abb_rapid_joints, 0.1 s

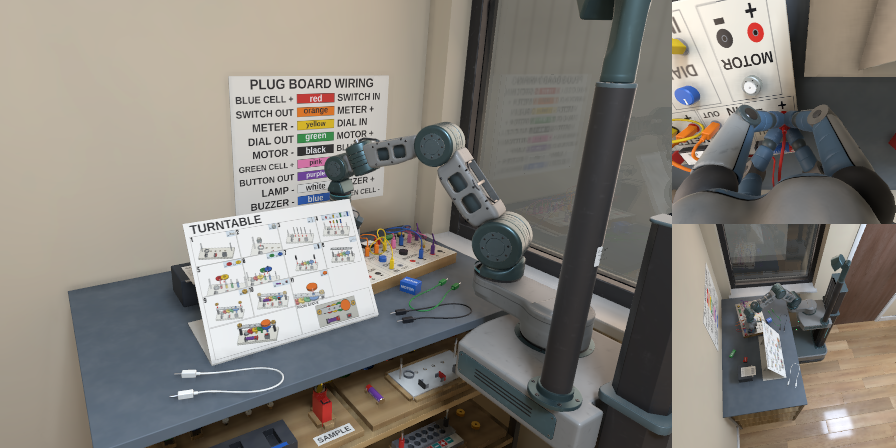R joints 0 -26 33 83 1 64 -20, 628 190 66, 1 0 -100, 71 71 0, 5, tips 0 -11 156, 11 0 157, 0 13 157, -12 0 157. Torso joints 555. Base. Camera -468 866 610, 81 -49 -33, -51 -86 2
MoveAbsJ [0.2,-25.9,32.6,83.2,0.7,63.9,-20.0], vmax, fine, tool0;
g_MoveTo 4.7;
Set_thumb [0.0,-10.6,156.0];
Set_index [11.3,0.0,156.5];
Set_middle [0.0,13.1,156.6];
Set_ring [-12.5,0.0,156.6];
Set_torso [555.4];
Set_base [0.0,0.0,0.0];

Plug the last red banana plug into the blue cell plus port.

MoveAbsJ [0.3,-25.9,33.5,83.6,0.7,63.0,-19.9], vmax, fine, tool0;
g_MoveTo 0.0;
Set_thumb [0.0,17.3,135.3];
Set_index [-29.6,1.0,119.7];
Set_middle [0.0,-29.6,118.9];
Set_ring [30.3,1.0,118.9];
Set_base [-0.1,0.0,0.0];
